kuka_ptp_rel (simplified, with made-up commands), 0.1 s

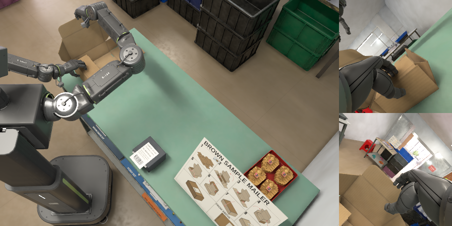R joints 108 57 -100 95 110 -42 -12, 593 -190 1110, 18 19 -96, 68 69 27, 49, tips 12 8 104, 18 70 105, 3 70 105, -10 71 102, -23 73 92. L joints 82 14 -114 106 -1 -42 94, 461 -145 882, 28 -34 -90, -56 70 -44, 40, tips 12 -13 105, 18 -66 105, 3 -66 105, -11 -66 102, -23 -68 92. Torso joints 716. Base. Camera -458 -537 2084, 48 -5 -88, -4 -100 4

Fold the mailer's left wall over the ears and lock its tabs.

R: PTP_REL {A1 -2.24, A2 -1.79, A3 0.13, A4 -2.13, A5 1.35, A6 2.69, A7 -2.74}
L: PTP_REL {A1 0.06, A2 -0.02, A3 0.01, A4 0.03, A5 0.07, A6 -0.02, A7 -0.02}
L: GRIP(38.4)
